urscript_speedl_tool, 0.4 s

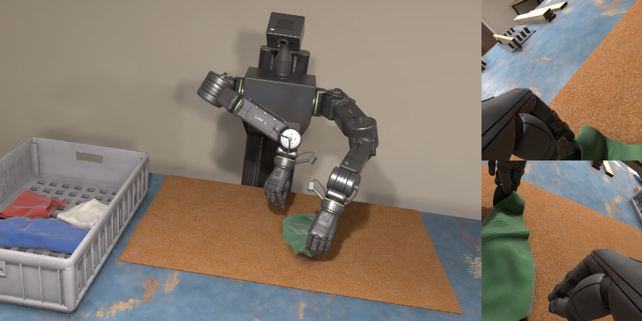R 202 735 1318, 22 97 13, -57 23 -79, 0, tips 12 34 104, 18 41 105, 3 41 105, -11 42 102, -24 44 92. L 271 754 1120, -7 99 14, 42 -9 90, 0, tips 11 -33 104, 17 -43 106, 3 -43 106, -11 -38 103, -23 -40 92. Base. Camera 807, 4 41 91, 99 -10 0

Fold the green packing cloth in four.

speedl(in_tool([0.017, 0.003, 0.023, 0.07, 0.17, 0.55]), a=5) # right
rq_move(255) # right
set_thumb([0.000, 0.000, 0.000]) # right
set_index([0.002, 0.003, 0.002]) # right
set_middle([0.000, 0.000, 0.000]) # right
set_ring([0.000, 0.000, 0.000]) # right
set_little([0.000, 0.000, 0.000]) # right
speedl(in_tool([-0.005, 0.003, -0.001, 0.00, 0.04, 0.03]), a=5) # left
rq_move(255) # left
set_thumb([0.000, 0.000, 0.000]) # left
set_index([0.000, 0.000, 0.000]) # left
set_middle([0.000, 0.000, 0.000]) # left
set_ring([0.000, 0.000, 0.000]) # left
set_little([0.000, 0.000, 0.000]) # left
set_base([0.000, 0.000, 0.000])
